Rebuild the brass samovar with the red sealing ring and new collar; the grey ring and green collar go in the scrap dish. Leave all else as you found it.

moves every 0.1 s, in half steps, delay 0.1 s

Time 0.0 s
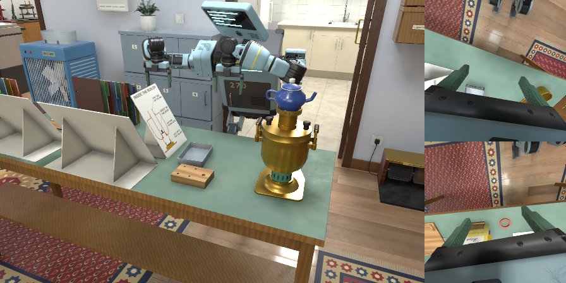C526 R431620667500600500596500473110e412599733 L521614615500600500596500474110e592586602

hold
R500496500 L500496500
R500486500e500480503 L500486500e500486503
R500472500e502466504 L500472500e500472503
R500462500499500501500e502458504 L500460500499500501500e502460507
R501452501e500454503 L501452501e502452507
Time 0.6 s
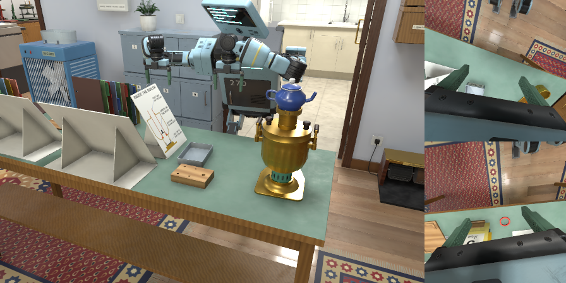C526 R431616667500600500596500473110e412595733 L521609615500600500597500474110e592582602

R500442500e500448500 L499442501e499446510
R500454500e500456500 L500452500e500454508
R499466501e502466504 L500464500e502464507
R499468501499500499500e502466504 L500468500499500499500e502466507
R500464500e503462506 L500464500e500462508
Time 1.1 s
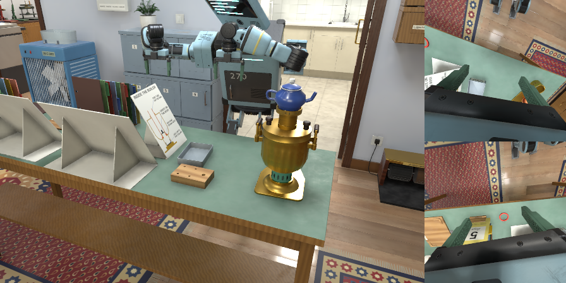C526 R431604667500600499596500473110e412584733 L521597615500600500597500474110e592570604

R500466500499500501500e502460504 L500466503e503462508
R500470500e503462506 L500470503e506464508
R500468500e502460507 L500468500499500501500e505464510
R500464500e502456507 L500464500e506460511
R501464501e503454508 L500464500e505460513
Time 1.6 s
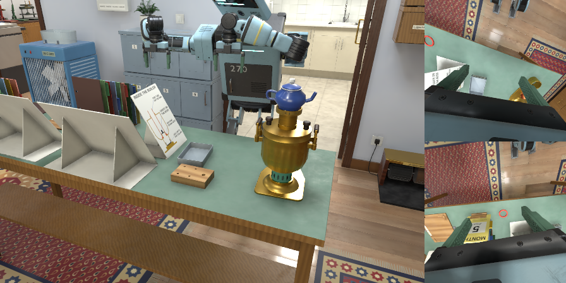C526 R431594667499600498596500473110e412573735 L521587615499600498596500474110e593560607

R501466501e503452511 L500466500e503460514
R500466500e505446513 L500466500e505458515
R499466501e505440515 L500466500e505456518
R499462501e508428518 L500462500e507452522
R500462500e511412521 L500464500e507450525
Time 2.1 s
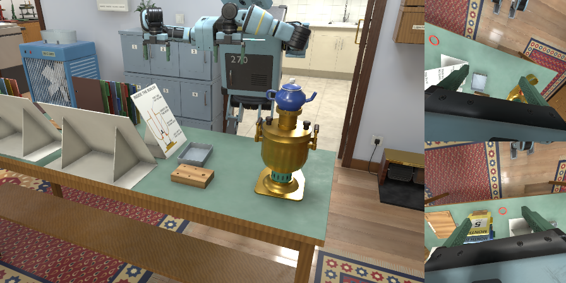C526 R431585668500600498596500473110e413559737 L521577615499600498596500474110e594548610

R499472499e512404522 L501474499501500499500e505458527
R499486499501502499500e514408518 L500490497503500500500e504470525
R500498497503502500500e510438507 L497502497503500500500
R500504497503500500500e504476498 L500508497
Re498506496
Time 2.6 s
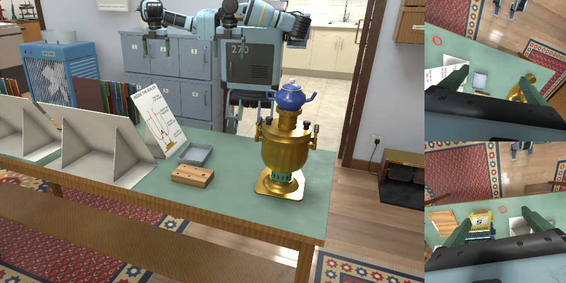C526 R431580667500600501596500473110e416535742 L521574615500600500596500474110e595538617

hold
hold
R500500503 L500498503500500500500
hold
L496498502501500501500
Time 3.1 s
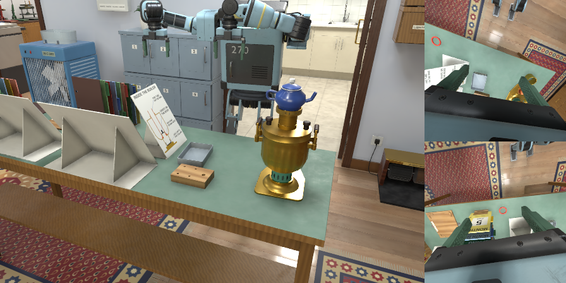C526 R431580667500600500596500473110e416536741 L521574615500600500597500474110e595539616

L492500506503500506500
L489502512505502507500e504500498
Re501494501 L485504516506502511500e506498500
L480504519508502512500e506500500
L477504522511502515500e507500498
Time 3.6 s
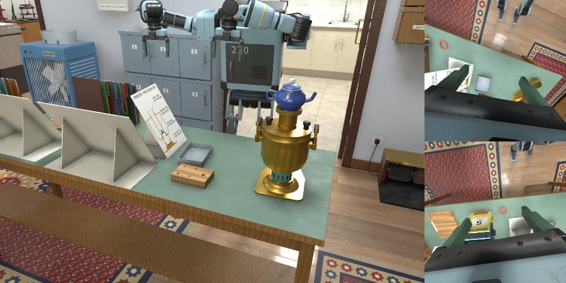C526 R431580667500600500596500473110e416536741 L518574618493600505596508473110e596540616

L473506527512502516500e507504495
L469500531514500521500e508502497
L468500535517500520500e510502498
L466498540518500522500e511504497
L465498544521500525500e513506495
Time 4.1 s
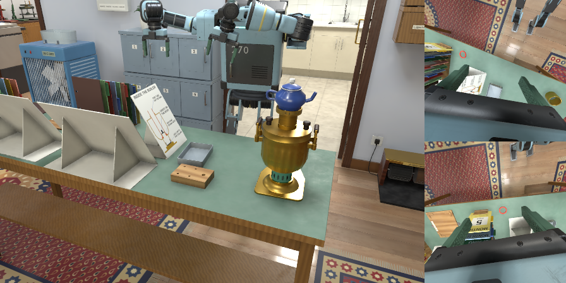C526 R431580667500600500596500473110e416536742 L510575626477596517593527474110e597540616

L463492547524498527500e514506497
L461484549525496529500e514504497
L463482550528494528500e515506495
L463478550531492528500e515508495
L463468547533490530500e515506495
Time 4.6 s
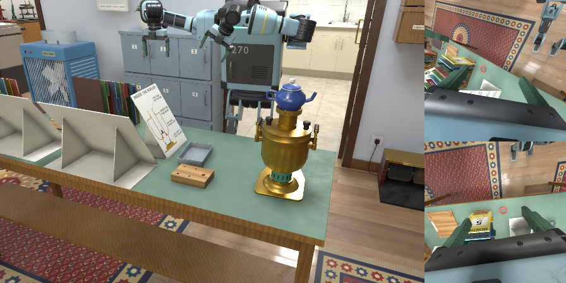C526 R431580667500600500596500473110e416536741 L500572639453580537583554488110e601542615

L465466544535488529500e517508496
L466462540537486528500e517510496
L469454534538484529500e517506496
L471456525540482528500e518510495
L475452515541478526500e518510495
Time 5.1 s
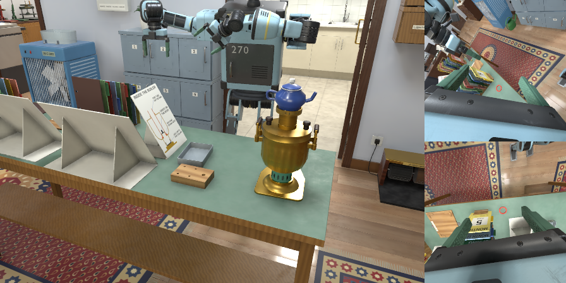C526 R431580667500600500596500473110e416536742 L490562650429549551565573519110e605543614

L478448507542476525500e520508496
L480452495545472522500e520510496
L484454485545470522500e518510498
L487462472545468519500e520510496
L492468461543466518500
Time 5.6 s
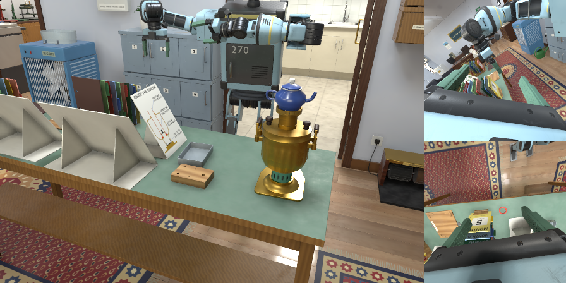C526 R431580667500600500596500473110e416536742 L485549649410512542539568562110e610545613

L498476452542464514500
L503482443542462511500
L508494437541460508500e518508501
L515506433540458507500e518514498
L521516430538458505500e517512499
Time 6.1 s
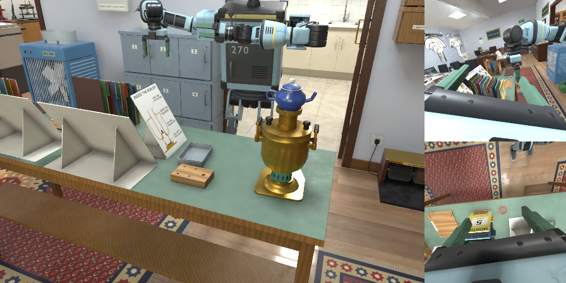C526 R431580667500600500596500473110e416536742 L486545634401492508505539592110e615547612

L526528429537458501500e517510499
L534532430533456500500e516504501
L539544433532456497500e514506499
L545548436529458494500
L551550441527458492500
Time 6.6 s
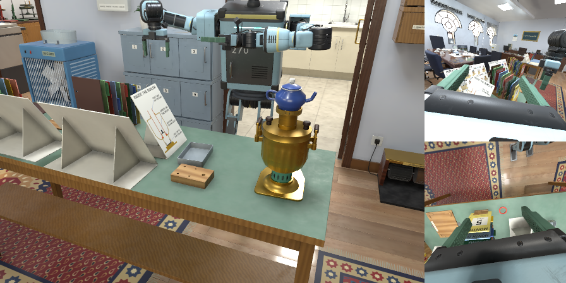C526 R431580667500600500596500473110e416536742 L495554615406496466466509594110e620550612

L554554446525460490500
L559556453522462490500
L560556460521462489500e513504501
L561552466518464489500e510500501
L561548472516466488500e510500501
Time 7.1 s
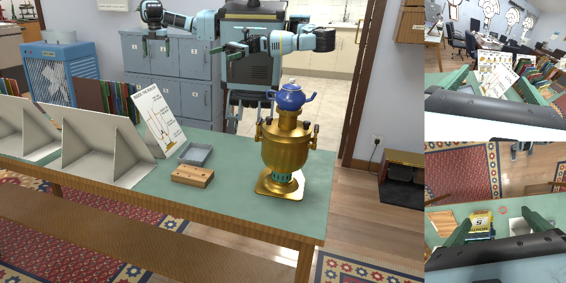C526 R431580667500600500596500473110e416536742 L511569603424514436435495576110e624552612

L561548477515470487500e508504500
L557542482512472487500e508502500
L553538486509474487500e506502500
L549530491508478488500e507500501
L546530494507480490500e507502501
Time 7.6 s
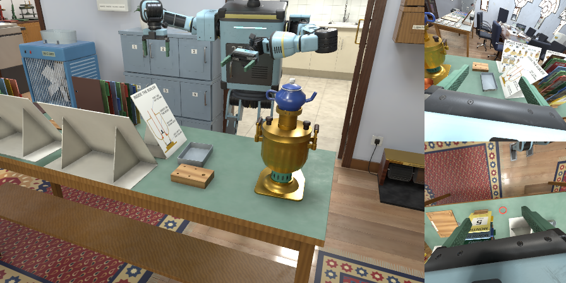C526 R431580667500600500596500473110e416536742 L526580598446529421417496556110e627552612

L541524494505484491500
L534518496505486494500
L525516499505488494500
L517510499503492494500
L510506501
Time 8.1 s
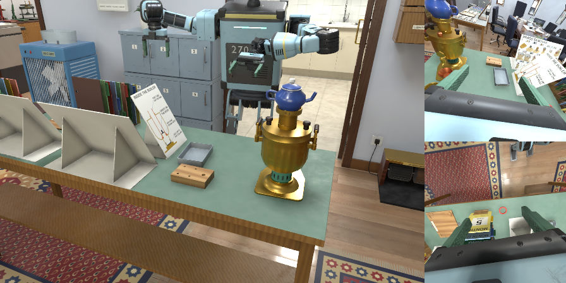C526 R431580667500600500596500473110e416536742 L536586597459537417410499544110e629553613

L506502500
hold
hold
hold
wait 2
R499502501499500499500
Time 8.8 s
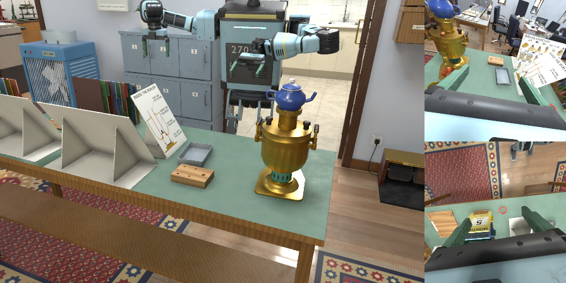C526 R431580667500600500596500473110e416536742 L537586597460537416410500543110e629553613

R499506501498502496500e500506506
R496508502
R496508502498502496500
R497510503497502494500e499520507
R497512503497502494500e499518507
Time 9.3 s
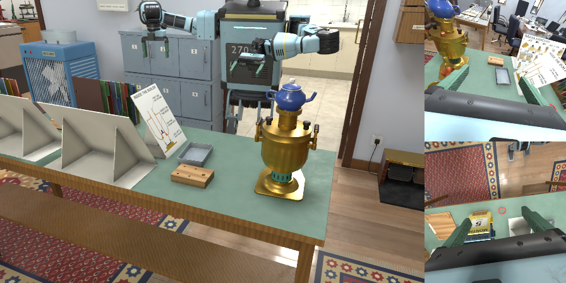C526 R430582667504600499596496472110e416538743 L537586597460537416410500543110e629554613

R497514500498500493500e499518507
R499516499498500493500e497522503
R503520497497500492500e500530503
R504518496495500490500e497530500 L500498500500498500500
R507524493497498489500e497530497
